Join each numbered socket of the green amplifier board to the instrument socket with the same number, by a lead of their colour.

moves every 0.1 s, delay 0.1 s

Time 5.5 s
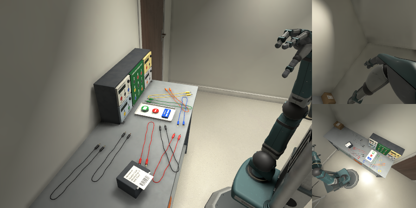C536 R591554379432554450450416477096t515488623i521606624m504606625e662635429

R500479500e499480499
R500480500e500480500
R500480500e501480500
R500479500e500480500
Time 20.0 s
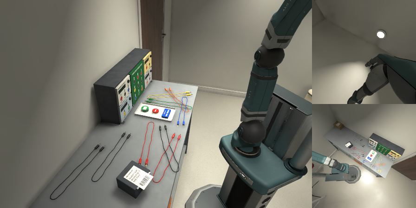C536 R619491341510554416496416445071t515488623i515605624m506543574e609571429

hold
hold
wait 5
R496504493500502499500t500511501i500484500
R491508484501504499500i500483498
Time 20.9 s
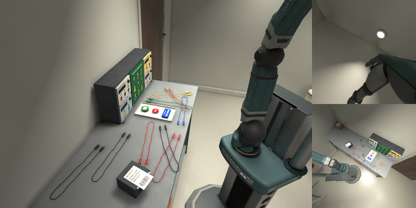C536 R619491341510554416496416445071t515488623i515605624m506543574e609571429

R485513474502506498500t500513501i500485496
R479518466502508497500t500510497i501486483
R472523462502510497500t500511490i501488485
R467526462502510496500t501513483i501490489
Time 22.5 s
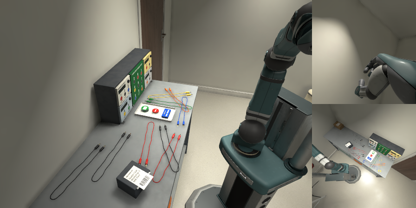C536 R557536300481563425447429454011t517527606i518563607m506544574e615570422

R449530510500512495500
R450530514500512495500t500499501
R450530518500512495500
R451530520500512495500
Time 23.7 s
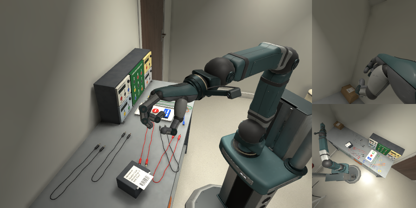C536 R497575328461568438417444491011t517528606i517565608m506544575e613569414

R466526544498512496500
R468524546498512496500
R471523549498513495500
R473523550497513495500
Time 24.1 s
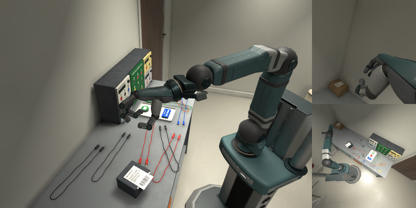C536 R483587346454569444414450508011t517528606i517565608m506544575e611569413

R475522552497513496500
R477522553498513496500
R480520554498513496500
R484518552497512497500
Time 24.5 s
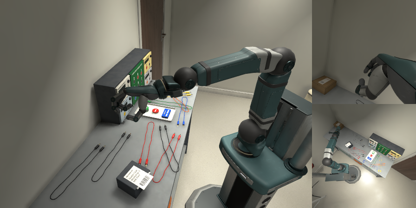C536 R472597367449570450414456526011t517528606i517565608m506544575e609569412

R491511534498508498500
hold
R499500503
hold
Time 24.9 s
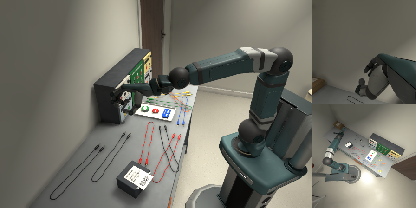C536 R468602381446570453416460537011t517528606i517565608m506544575e607569412

hold
hold
hold
R499500501
hold
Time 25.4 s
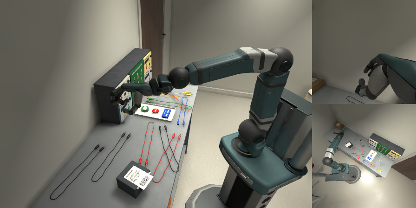C536 R468602382446570454416460537011t517528606i517565608m506544575e607569412

hold
hold
R495507523499505499500
R491515546497510497500
R490518555496513497500
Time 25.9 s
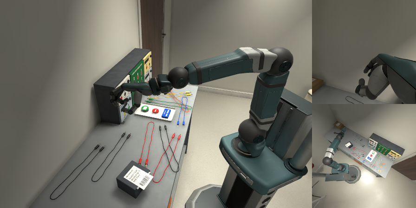C536 R467603386445570455417461540011t517528607i517565608m506544575e607569412

R491518556496513497500
R493518557496513497500
R494518559496513497500
R495519559496513497500
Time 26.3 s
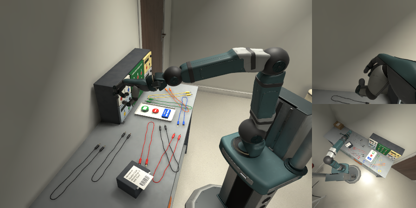C536 R463611409441570461424468557011t517528607i517565608m506544575e604570413

R497520558497513497500
R498522558497512498500
R498523557496512498500
R498525556496512498500
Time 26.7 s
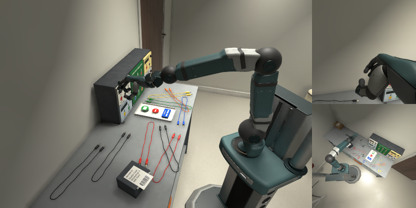C536 R461620434437571468435474572011t517528606i517565608m506544575e598570415

R499527556497512499500
R501527555497511499500
R503527555496511499500
R504527555496511499500
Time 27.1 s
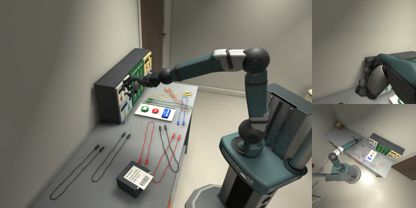C536 R460631457434571475448481583011t517528607i517565608m506544575e590572420

R506528555496511499500
R509527554497511499500
R511527553497511499500
R513527553496511499500
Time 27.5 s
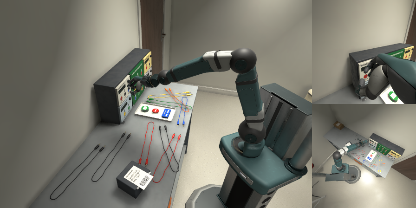C536 R463643480431570482462487592011t517528606i517565608m506544575e583575427

R514527553497511500500
R516527552497510500500
R518526551497510500500
R520526551497510500500
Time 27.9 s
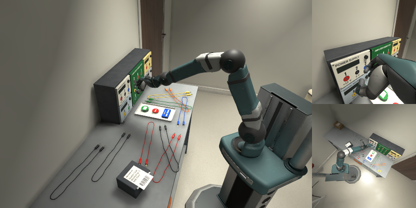C536 R468655502429570489477492597011t517528607i517565608m506544575e577580436

R522527550497510500500
R523526549498510500500
R524526548498510500500
R524528548498509500500
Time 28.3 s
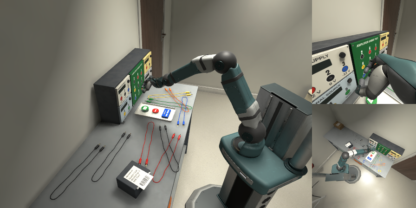C536 R477667524428570497492497600011t517528607i517565608m506544575e573586447

R524530547499509500500
R524532546499509500500
R523533544499508501500
R523536542500507500500
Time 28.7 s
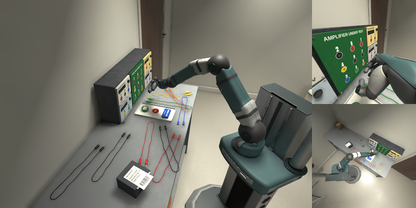C536 R487680544428570504506500600011t517528606i517565608m506544575e571594459

R522538540500506500500
R518537534500505500500
R514535526500504500500
R509529514
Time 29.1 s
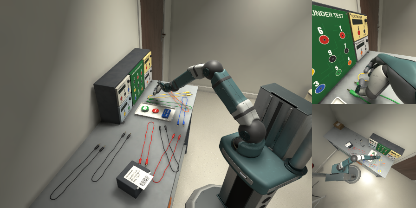C536 R495696561429570510515500599011t517528606i517565608m506544575e570607470

R504521505
R502512501
hold
hold
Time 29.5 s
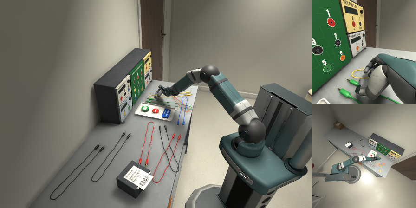C536 R497706565429570512517500599011t517528607i517565608m506544575e569614475

hold
hold
hold
R494503499
R487508498500498501500
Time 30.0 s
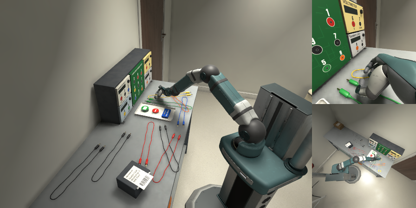C536 R497706565429570512517500599011t517528607i517565608m506544575e569614475

R483511498
R484512499500498500500
R490511500
R496511499
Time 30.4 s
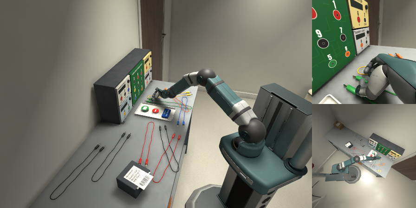C536 R490711564429569510514500599011t517528607i517565608m506544575e565619476

R498511499
R499511500t500505500i501495500
R500508500501500500500
Ri501495500
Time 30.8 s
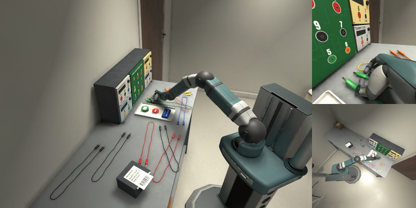C536 R490715564428569510514500599009t518530607i518563608m506544575e564622477

R500505500i500495500
Rt499502500i500495500
Rt499502500i500495500
Rt499503500i500499500
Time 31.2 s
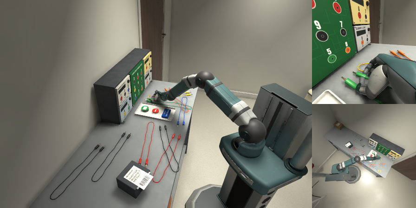C536 R490715564429569510514499599003t519532607i518558608m506544574e564623477

Rt499502498i501497498m500500499
Rt499506496i501493496m500500497
Rt500510494i502489494
Rm500500497
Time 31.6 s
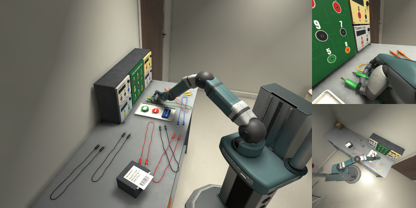C536 R490715564429569510514499599002t519534606i518557608m506544573e564623477

Rm500500497
R499503499
R499496499m501500497
R500486498t500510495i502489494m501500497
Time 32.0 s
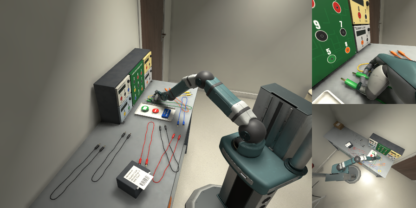C536 R490715564429569510514499599001t519534606i518557608m506544570e564623477

R499472497499500500500t500508496i502491495m500500497
R498464493498500501500t500505498i501493497m500500497
R494469480493501501500t500504498i501494497m500500497
R490478467488502501500m500500497
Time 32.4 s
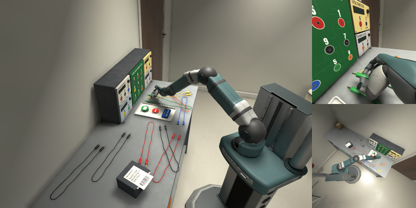C536 R489703562428569509514502599001t518534606i518557608m506544566e566615474

R487488456485502501500t500505498m500500497
R485496450484503501500t500506497i501493496m500501498
R484500447483503500500t501507497i502492496
R484501447483503499500t501508496i502491495
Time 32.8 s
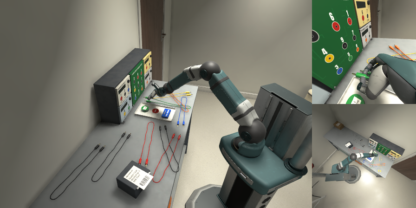C536 R484699542427568496518525595001t518534606i518557609m507545563e565605465

R484501448484503498500t501509496i502490494
R483501451485503497500t501510495i502489493
R481503461488502497500
R478505473491502498500
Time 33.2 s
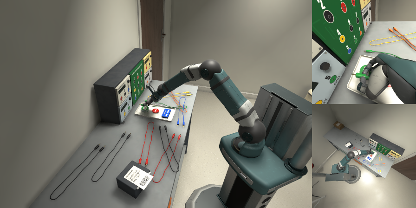C536 R477700520428568484523545586001t518534606i521557609m507545563e562599456

R475508487494501499500t501508496i499491494
R475510498497500499500t501505498i497494496
R478509503498500500500
R483506504i499494497
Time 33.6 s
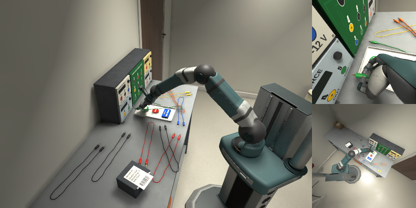C536 R467703516429568479525551582002t517534606i519557608m507545563e557604455

R491503503t502504498i501494497
R497501501t501504498
hold
hold
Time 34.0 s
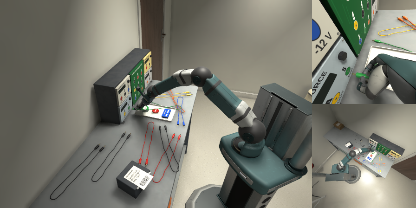C536 R463705517429567479525552582002t518534606i518557609m507545563e554608456

hold
hold
R500492500
R500483500
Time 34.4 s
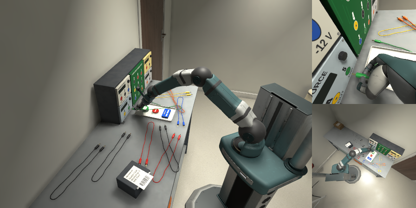C536 R463704517429567479525552582002t518534606i518557609m507545563e554608456

R501473501
R504467502
R514467506501501500500
R526472512503502501500
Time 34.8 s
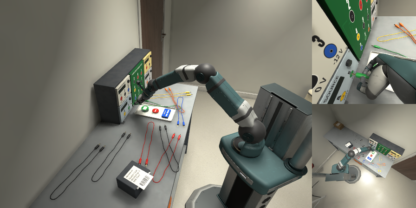C536 R464692517429567480525552582002t518534606i518557609m507545563e557603454

R537479517504502501500
R542486520505503501500
R541492519504503501500
R536494517504503500500
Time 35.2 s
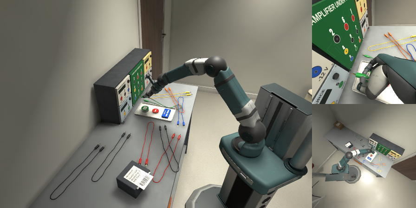C536 R481684525427567487528547584002t518534606i518557609m507545563e567593453

R527496513503502500500
R518497509502502500500
R509499505
R503500502
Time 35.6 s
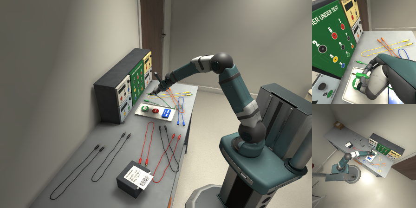C536 R491682530426567492530544585002t518534606i518557609m507545563e573589453

hold
hold
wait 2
B500500503
B500500514
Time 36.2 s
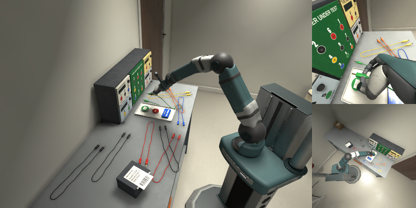C536 R491682530426567492530544585002t518534606i518557609m507545563e573589453

B501500531
R500500498 B501500547
R499500498 B500500556
B499500564
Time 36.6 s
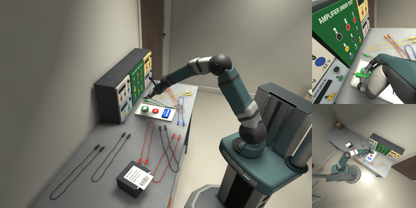C536 R480682515428567484521544588002t518534606i518557609m507545563e570589448

B499500569
B500500569
B500500564
B499500555
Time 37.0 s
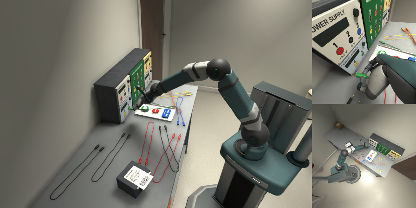C536 R462682483432567469503544590002t518534606i519557609m507545563e565589437

B498500544
B499500531
R500499500 B499500516
R500500501
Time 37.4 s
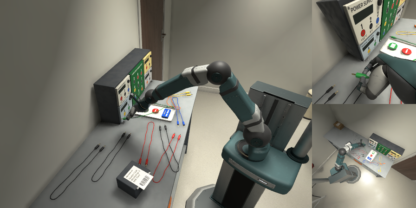C536 R456682463436567462492544590002t518534606i519557609m507545563e563589428

hold
hold
hold
hold
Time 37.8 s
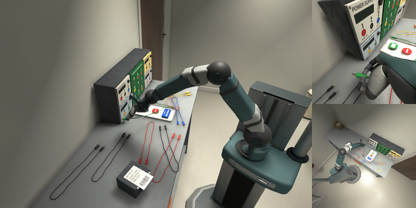C536 R456682464437567462492543590002t518534606i519557609m507545563e563589428

hold
R504500508500501500500
R509500518501503500500
R516500529501505501500
R521500538501506501500
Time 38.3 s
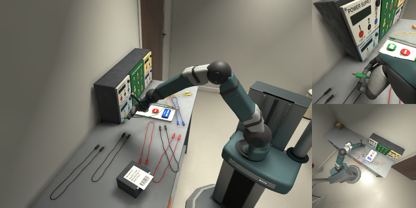C536 R458682468436567463494543590002t518534606i519557609m507545563e564589429

R524499546502508501500
R526499551502508501500
R525500549502508500500
R523500543502507500500
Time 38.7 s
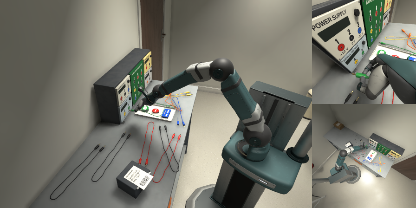C536 R468682486431567472503541591002t518534606i519557609m507545563e568588435

R517500532502505500500
R512500522501503500500
R507500512501502500500
hold
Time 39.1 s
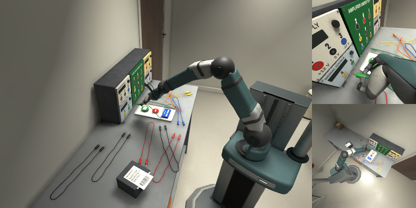C536 R475682501429567479510539592002t518534606i519557609m507545563e571589440

hold
hold
hold
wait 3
B500500504
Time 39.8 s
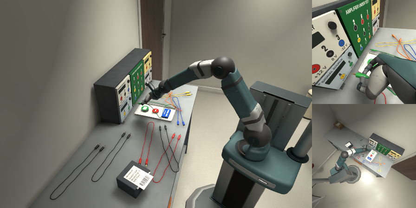C536 R476682502429567480510539592002t518534606i519557609m507545563e571589440

R501500499 B500500515
B500500531
R500500499 B500500545
R499500499 B500500557
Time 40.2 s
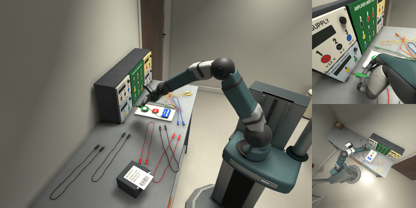C536 R471682492430567475504539592002t518534606i519557609m507545563e570588438

B500500565
R500500499500500500500 B500500569
B500500569
B499500564
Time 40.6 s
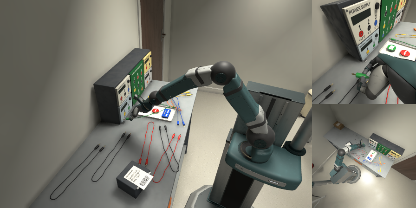C536 R459682460437567462486539591002t518534606i519557609m507545563e567589427

B499500557
R500499501 B500500546
B500500532
R500500500 B499500516
